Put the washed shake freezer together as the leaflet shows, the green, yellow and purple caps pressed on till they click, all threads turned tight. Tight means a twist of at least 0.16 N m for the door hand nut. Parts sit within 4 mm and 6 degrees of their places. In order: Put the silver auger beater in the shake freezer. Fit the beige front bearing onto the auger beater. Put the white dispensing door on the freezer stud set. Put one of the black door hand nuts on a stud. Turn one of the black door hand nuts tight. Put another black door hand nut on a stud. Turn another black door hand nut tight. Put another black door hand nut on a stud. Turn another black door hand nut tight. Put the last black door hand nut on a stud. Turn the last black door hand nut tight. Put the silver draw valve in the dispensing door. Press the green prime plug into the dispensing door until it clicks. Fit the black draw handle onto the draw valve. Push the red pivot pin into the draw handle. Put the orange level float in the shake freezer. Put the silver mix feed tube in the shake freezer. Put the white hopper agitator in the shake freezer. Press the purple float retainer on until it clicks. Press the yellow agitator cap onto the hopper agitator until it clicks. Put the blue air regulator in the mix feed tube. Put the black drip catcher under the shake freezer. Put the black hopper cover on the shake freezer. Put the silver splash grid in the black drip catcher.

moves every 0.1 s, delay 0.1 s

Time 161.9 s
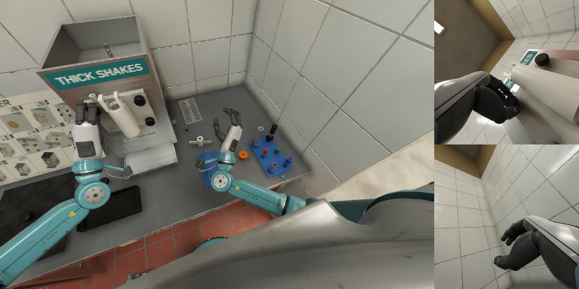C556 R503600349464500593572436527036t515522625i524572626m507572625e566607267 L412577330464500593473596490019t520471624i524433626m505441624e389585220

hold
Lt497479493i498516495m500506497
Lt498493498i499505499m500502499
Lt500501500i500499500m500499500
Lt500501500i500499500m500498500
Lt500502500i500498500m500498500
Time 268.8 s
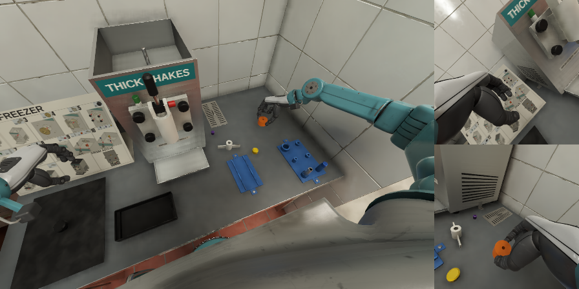C556 R548625371472594480442500581020t515522624i515568625m506545563e607560301 L401591295494595531518531407036t516479624i524428625m506428625e371548194

hold
hold
hold
R498495499
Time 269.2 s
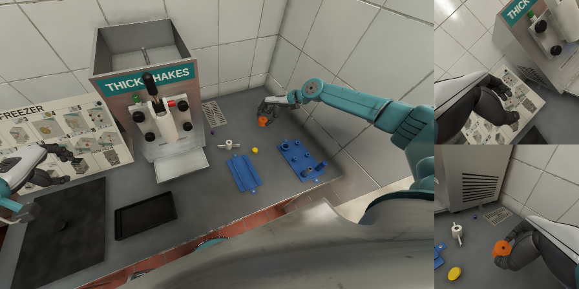C556 R548625371472594480442500581020t515522624i515568625m506545563e607560300 L401591294494595531518531407036t516479624i524428625m506428625e371548194

R494489498
R489479496
R484469494
R480460493
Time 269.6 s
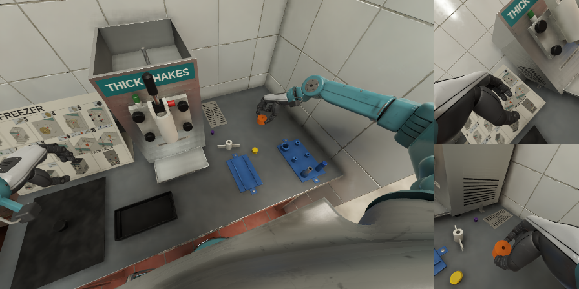C556 R545619370472594480442500581020t515522624i515568625m506545563e609557300 L401591294494595531518531407036t516479624i524428625m506428625e371548194

R477455492
R476452492
R476452492
R476452492
